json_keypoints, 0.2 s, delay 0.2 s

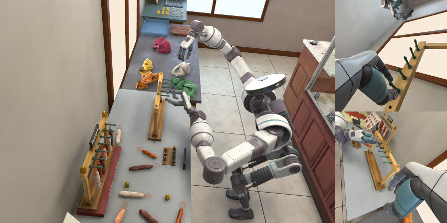R 657 -454 345, 0 0 -100, 70 72 0, 37, tips 22 29 153, 30 87 155, 6 86 154. L 757 -38 262, 100 -10 -1, 6 64 -77, 12, tips 22 -35 153, 23 -81 155, 9 -53 84. Base. Camera 758 1468 1332, 0 -78 -62, -100 -6 8
{"right": {"points": [657.6, -454.3, 464.5, 637.5, -474.6, 344.5, 677.1, -433.8, 344.5], "thumb": [21.6, 29.3, 153.4], "index": [30.4, 86.9, 155.1], "middle": [5.6, 86.2, 154.2]}, "left": {"points": [637.7, -26.4, 262.3, 758.1, -28.2, 249.4, 756.2, -48.3, 273.7], "thumb": [21.6, -35.3, 153.1], "index": [23.4, -81.4, 154.6], "middle": [8.6, -53.2, 84.4]}, "base": [0.0, 0.0, 0.000]}

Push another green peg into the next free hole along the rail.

{"right": {"points": [657.2, -454.3, 464.6, 637.3, -474.6, 344.6, 676.8, -433.8, 344.6], "thumb": [21.8, 29.4, 153.4], "index": [30.3, 86.9, 155.1], "middle": [5.7, 86.2, 154.2]}, "left": {"points": [628.0, 0.2, 303.8, 745.2, -3.8, 273.7, 746.4, -25.0, 298.9], "thumb": [21.8, -34.9, 153.1], "index": [23.3, -82.1, 154.6], "middle": [8.6, -54.1, 91.7]}, "base": [-0.1, 0.0, 0.000]}
